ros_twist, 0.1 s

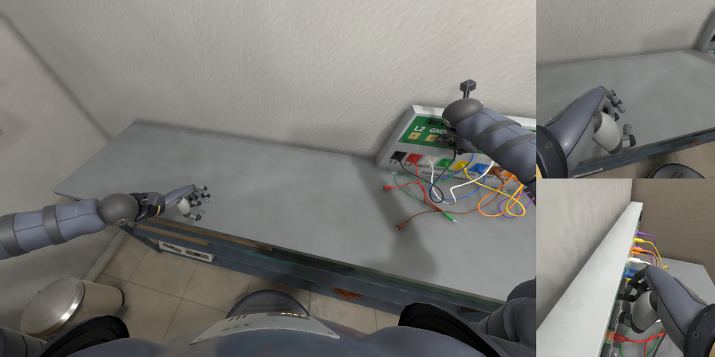R 591 -648 178, 48 -19 -86, -36 -93 0, 7, tips 13 31 106, 18 61 109, 7 45 63, -11 43 55, -23 42 51. L 412 182 89, -10 -56 -82, -98 18 0, 13, tips 17 -27 107, 17 -67 107, 7 -44 74, -10 -40 66, -22 -39 60. Base. Head -2 52. Camera 126 -3 597, 62 -2 -79, -3 -100 0

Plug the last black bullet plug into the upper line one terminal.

right_twist: {linear: {x: 0.000, y: 0.000, z: 0.000}, angular: {x: 0.00, y: 0.00, z: 0.00}}
right_gripper: {position: 0.011}
right_thumb: {thumb_x: 0.009, thumb_y: 0.002, thumb_z: -0.001}
right_index: {index_x: 0.000, index_y: -0.011, index_z: -0.002}
right_middle: {middle_x: 0.000, middle_y: -0.010, middle_z: 0.020}
right_ring: {ring_x: 0.000, ring_y: 0.010, ring_z: -0.010}
right_little: {little_x: -0.010, little_y: 0.010, little_z: 0.000}
left_twist: {linear: {x: 0.000, y: 0.000, z: 0.000}, angular: {x: 0.00, y: 0.00, z: 0.00}}
left_gripper: {position: 0.013}
left_thumb: {thumb_x: 0.000, thumb_y: 0.000, thumb_z: 0.000}
left_index: {index_x: 0.000, index_y: 0.000, index_z: 0.000}
left_middle: {middle_x: 0.000, middle_y: 0.000, middle_z: 0.000}
left_ring: {ring_x: 0.000, ring_y: 0.000, ring_z: 0.000}
left_little: {little_x: 0.000, little_y: 0.000, little_z: 0.000}
cmd_vel: {linear: {x: 0.000, y: 0.000}, angular: {z: 0.00}}
head: {pan: 0.00, tilt: 0.00}
